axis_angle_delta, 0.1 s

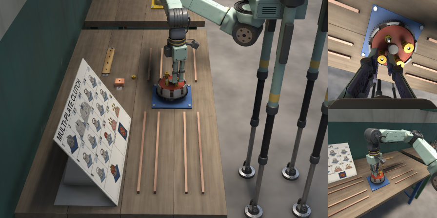R 526 260 114, 0 0 -100, 33 -94 0, 17. Base. Camera 535 1714 1052, 2 -80 -60, -100 -2 -1

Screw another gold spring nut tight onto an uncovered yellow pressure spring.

position: -0.1 0.0 0.0; rotation: 0.00 0.00 -1.00 30.5; gripper: 0.8
base: 0.0 0.0 0.0
